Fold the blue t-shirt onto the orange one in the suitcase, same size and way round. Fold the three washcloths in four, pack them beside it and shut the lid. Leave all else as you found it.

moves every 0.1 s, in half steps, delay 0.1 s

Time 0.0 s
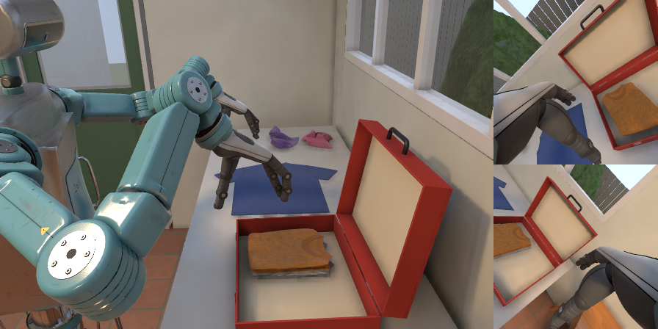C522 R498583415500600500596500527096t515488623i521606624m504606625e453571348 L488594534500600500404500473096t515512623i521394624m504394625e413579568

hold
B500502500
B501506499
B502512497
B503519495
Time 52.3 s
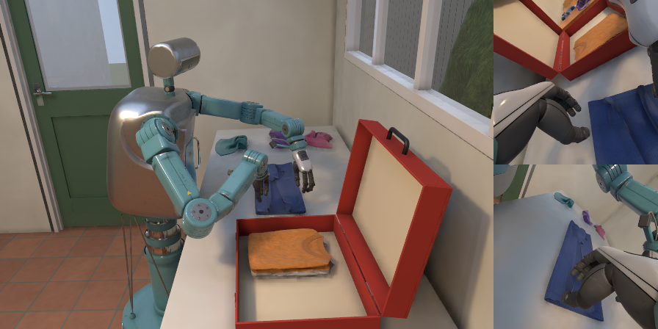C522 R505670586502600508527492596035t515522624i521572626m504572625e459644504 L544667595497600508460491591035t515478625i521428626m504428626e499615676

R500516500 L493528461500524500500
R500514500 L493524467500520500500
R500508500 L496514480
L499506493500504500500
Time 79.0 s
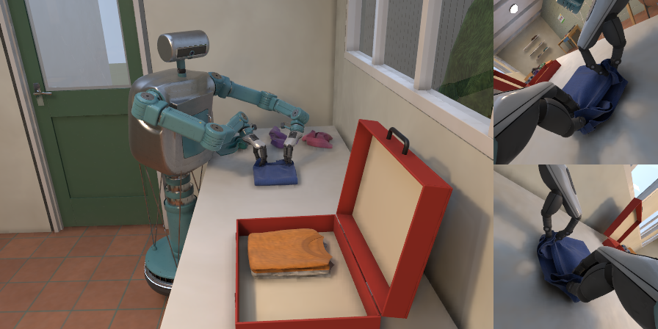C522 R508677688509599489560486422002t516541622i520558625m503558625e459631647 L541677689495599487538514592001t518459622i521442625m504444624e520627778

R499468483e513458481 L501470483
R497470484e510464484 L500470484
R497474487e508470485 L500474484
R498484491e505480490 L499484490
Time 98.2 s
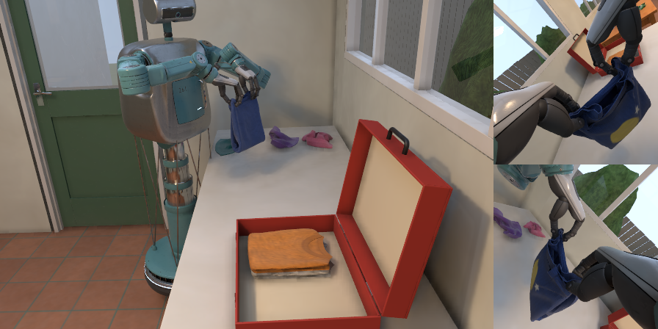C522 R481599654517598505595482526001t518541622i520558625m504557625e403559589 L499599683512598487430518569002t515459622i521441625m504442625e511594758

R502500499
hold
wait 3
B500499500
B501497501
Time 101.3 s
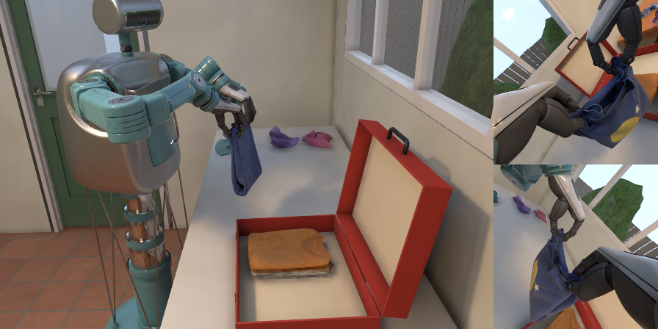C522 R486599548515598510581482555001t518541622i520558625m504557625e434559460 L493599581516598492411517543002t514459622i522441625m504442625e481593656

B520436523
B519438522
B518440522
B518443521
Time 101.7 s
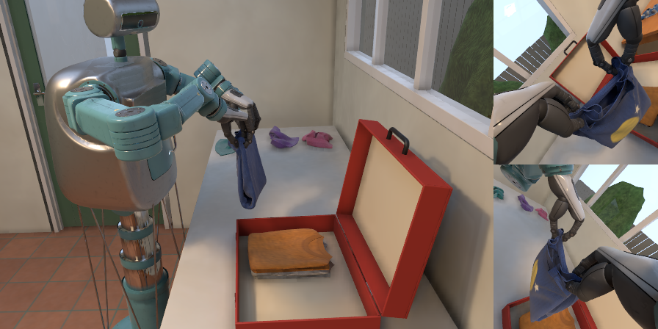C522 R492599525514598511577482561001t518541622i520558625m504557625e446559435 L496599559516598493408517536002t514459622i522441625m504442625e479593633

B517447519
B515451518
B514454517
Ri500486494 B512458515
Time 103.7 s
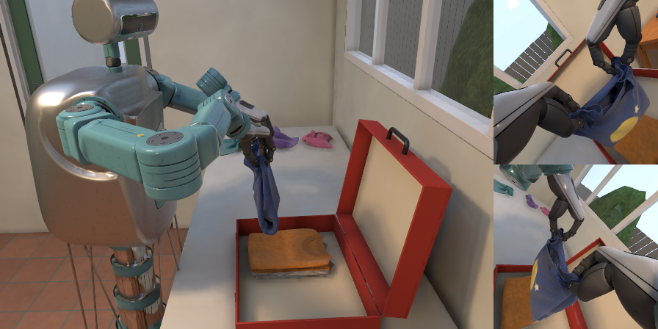C522 R504599493512598513570482569001t519541622i520558625m504557625e467559398 L504599527517598495405517526002t514459622i522442625m504442625e479593598

hold
hold
hold
hold
R493510501498502501500 L493508501500502503500e499492511
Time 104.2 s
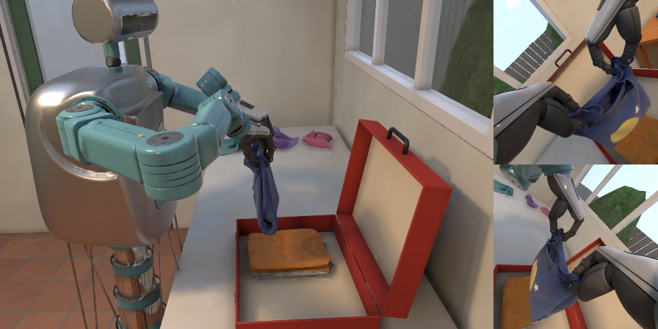C522 R504599493512598513570482569001t519541622i520558625m504557625e467559398 L504599527517598495405517526002t514459622i522442625m504442625e479593598

R487518500495504504500 L484518500501502504500e500484518
R483524501495504507500 L480524501502504506500e501480520
R483526501495506507500 L479526503504504507500e500480518
R480530501494506505500 L480528501502504509500e498482520
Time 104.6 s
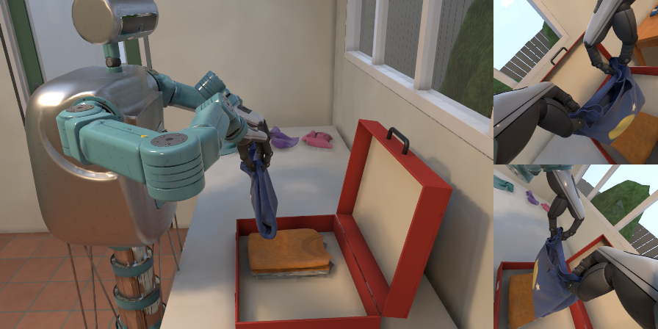C522 R500604493509599509573487567001t518541622i520558625m504557625e469561399 L501603527513599496405513529003t514459622i522442625m504442625e479590602

R482530500492506506500 L480528501502504509500t504479491e497484518
R483532501494506508500 L480532501503504510500e496496511
R483534501494506508500 L480534501503504510500e492508509
R484538500492506506500 L480538501503506510500
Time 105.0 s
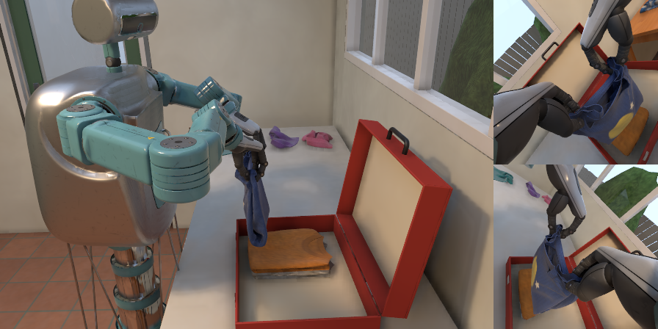C522 R497609493505600505576493564001t518541622i520558625m504557625e471562401 L497609527507600498405507531003t514459623i522442625m504442625e479588604

R484538500491506508500 L483538501503506510500
R486540502492506509500 L483542501503504510500
R487544500494504508500 L484544500503502510500
R489548499495502507500i500486495 L487548500503502510500
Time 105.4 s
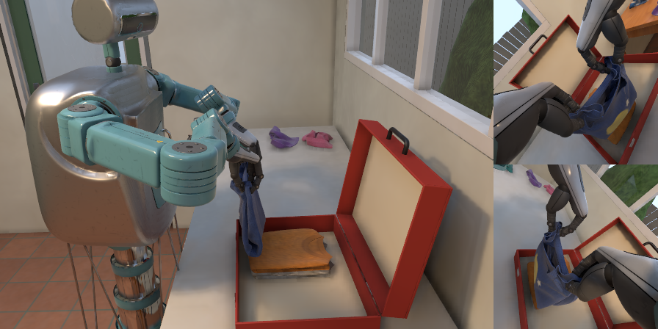C522 R493618494499600500579501561001t518541622i520558625m504557625e473566404 L493617527500600500406500535003t514459623i522442625m504442625e476592605

R489550499494500508500 L487550500503500510500
R492548499492500506500 L490550501502500509500
R497544500494500505500m500493497 L496548501502500509500
R508538501495500504500 L504542502504500507500
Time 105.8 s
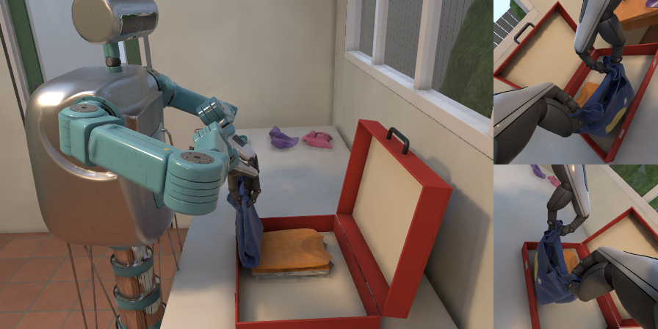C522 R491629494494600495579508561001t519541622i521558625m504557625e474572407 L491628527493600502407492535003t514459623i522442625m504442625e473597606

R521534500497500503500e505506509 L515536503
R537530500498500504500t499518493 L533532501501500504500
R550526500498500504500 L545528504501500504500
R558526500497500503500 L555526503
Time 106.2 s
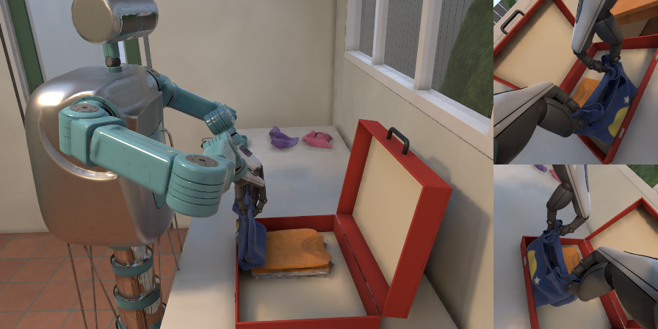C522 R498635494491599493579511560001t519541623i521558625m504557625e476573410 L496635527489599504407489535003t514459623i522442625m504442625e472598606

R561524501497500503500i499485494m501492497 L561526503503500503500e509492498
R558526500t499518492 L561526503e510492494
R555526500498500501500 L555528503501500504500e509496492
R552530500497500503500 L549530502
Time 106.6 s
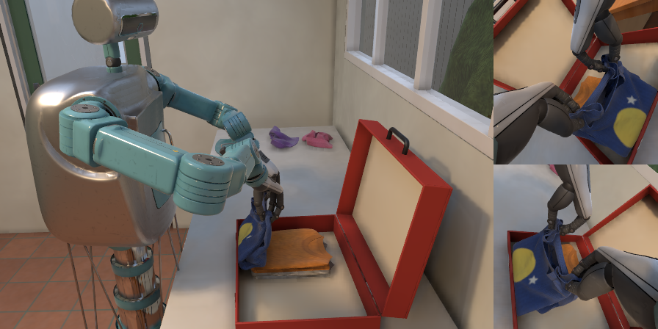C522 R509641494489599492579514560001t519541623i521558625m504557625e478575414 L508641528487599505407486535003t514459623i522442625m504442625e474597605

R548530501497500503500t499519492 L548532501501500504500
R547532499497500503500 L547532502
R546532498497500503500 L545532504503500503500
R543532498497500503500 L541534502503500503500
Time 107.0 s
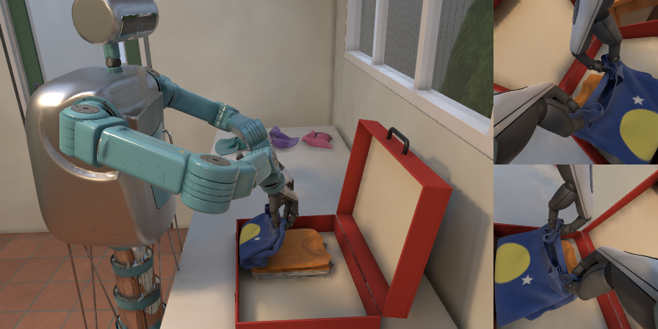C522 R519648494486598490578518560001t519541623i521558625m504557625e480577419 L518647528484599506408483535003t514459623i522442625m504442625e475598602

R541532499497500503500 L541534502501500504500
R541532499e509508529 L539534503501500504500
R540534500498500501500e510508531 L538534502
R538534499497500503500 L535534501503500503500
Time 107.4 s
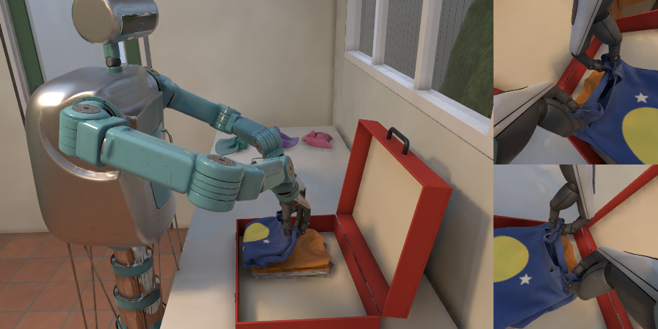C522 R527654495484598488578520560001t519541623i521558625m504557626e482579425 L526654528481598507408480535003t514459623i521442625m504442625e476599597

R536534499495500504500 L534536503502500506500
R534532500497500503500 L534534503501500504500
R533532498497500503500 L532534504501500504500
R530532498497500503500 L528534502502500506500
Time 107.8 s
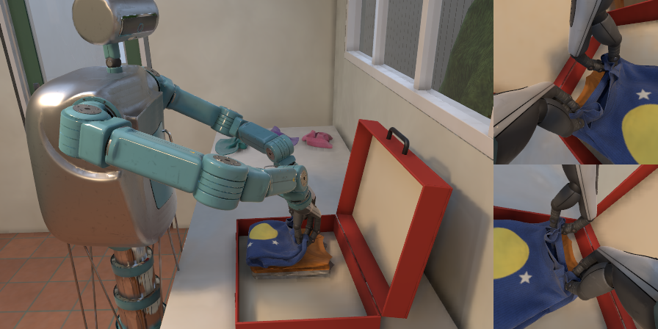C522 R533661495481597486577524559001t519541623i521558625m504557626e484583433 L533661528477597508409476534003t514460623i521442625m504442625e478600592

R528532499497500503500 L527532504
R526530499497500503500 L524532503503500503500
R523530499497500503500 L521532503503500503500
R523528499497500503500 L518532503503500503500
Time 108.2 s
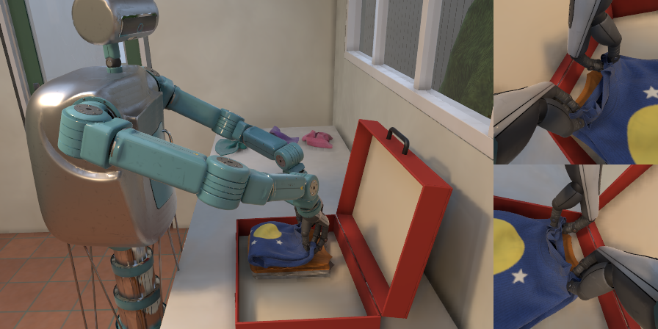C522 R538668495478596484576527559001t519541623i521558625m504557625e484587441 L537667528474596509410473534003t514460623i521442625m504442625e479601585

R520528499497500503500 L517532504504500505500
R517528499497500503500 L515532503502500506500
R514528498497500503500m500492496 L513530502i498518493m500509496
R510524497 L507524505
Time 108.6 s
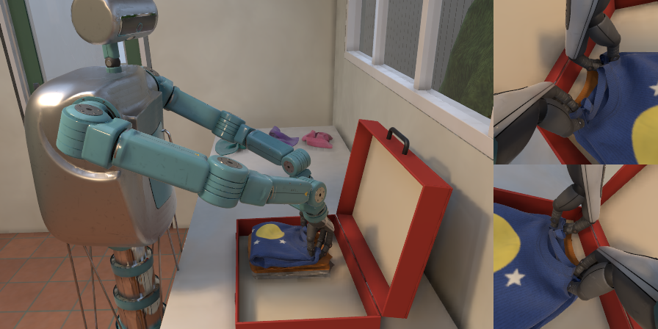C522 R541671496476595482576530558001t518540624i521556624m504556625e483590449 L540671528471595510411470534003t514460623i521442625m504443625e480600579

L505524506
Ri499487495
hold
hold
R502512493500504497500 L500514506500498497500
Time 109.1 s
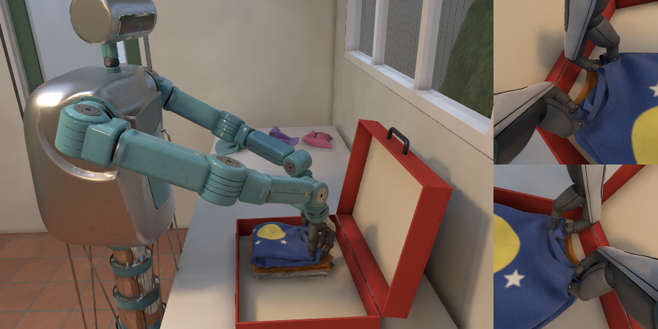C522 R541672496476595482576530558001t518539624i521555624m504556625e483591451 L541672528471595510411470534003t514461623i519442625m504444625e481600578

R501506492502508493500 L500506506500496494500
R501500492503510492500 L500502506498494491500
R501496492505510493500 L500498506498494491500e495500525
R505496493505510493500t499515494i499491496m500495497 L501498504498494491500t503484494i501513495m501505498
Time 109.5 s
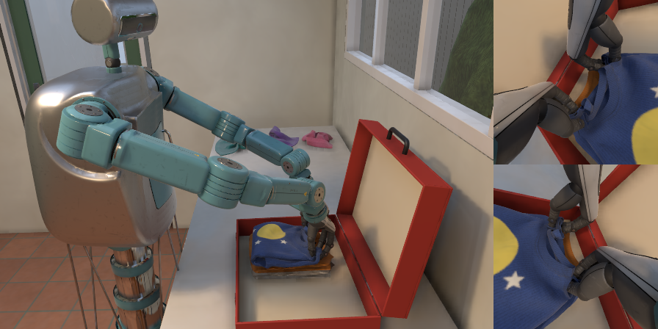C522 R541671496478596485579527555001t518539624i521555625m504556625e483590445 L541671528475596509409473532003t514461623i519442626m504444625e480601581

R507498496503510492500t498504498i500498499m500500499 L505500503498492491500t502496499i501505498m501500499
R510498497503512492500t497493500i500506500m500506500e501492489 L508502503498492491500t501507501i501497499m500495500
R510498497503512492500t497495501i500504501m500504500e502492490 L508502503499492493500t501506501i501498500m500497500
R509498498503512492500t497489501i500509501m501509500e499496490 L507500502499492493500t500511501i501493500m500492501
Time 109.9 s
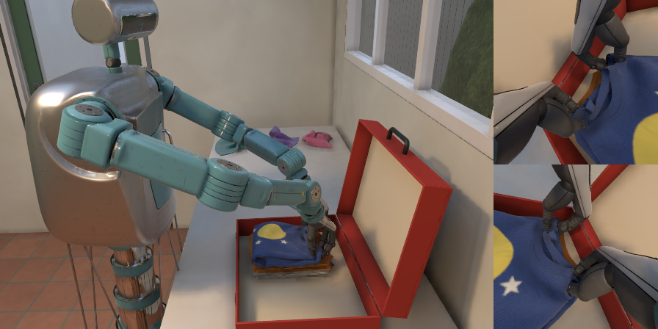C522 R542670495482598489584521549005t517538623i521557625m504558625e483589442 L542670529480598506406479528006t515462623i521441625m504442625e479601584

R507500499505512493500t498493501i500505501m500504501e498500491 L506500500498492491500t500507501i500496500m500496500
R506500500505510493500t498489500i500506500m500506500 L506498500498492491500t500511500i500494500m500494500
R507498502505510493500t498494500i500501500m500501500 L506500500498492494500t500507500i500498500m500498500
R508498501503512492500t499490500i500505500m500505500 L507500499498494494500t500510500i500495500m500495500
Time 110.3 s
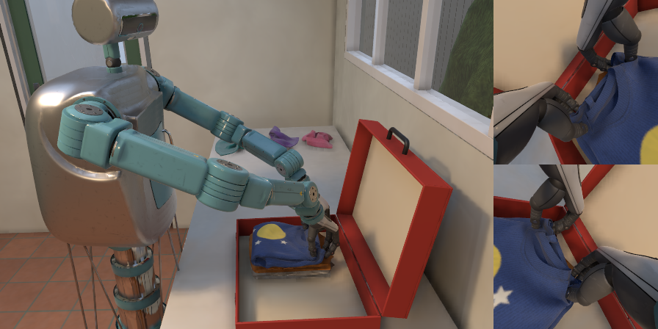C522 R544670495487599494590515542025t515526625i521566626m504566625e483588440 L544670529486599503403485522025t515474624i521434625m504435625e478602585

R507498499502512493500m500504500 L507500499498494491500m500496500
R509500498503510495500t501498500 L508500501499494493500
R513500500502508496500t501502500 L511500501499496496500
R516502500502508496500t501504500 L514500501499498496500t500501500
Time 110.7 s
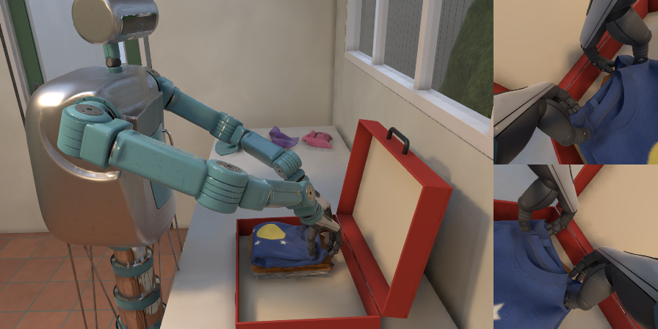C522 R546670495491600497593510535035t514520625i521570626m504570625e483589440 L546670529490600502402490517036t515481624i521430625m504430625e478603585

R517502499502508496500 L517502501499498496500t500495500i500502500m500501500
R517502499500510494500 L518502503500498494500t500488498i500505499m500503499
R517502499500510494500 L520500502499498493500t501482497i499509498m500505499
R517502499502508496500 L517500501498498494500t500499500i500498500m500499500
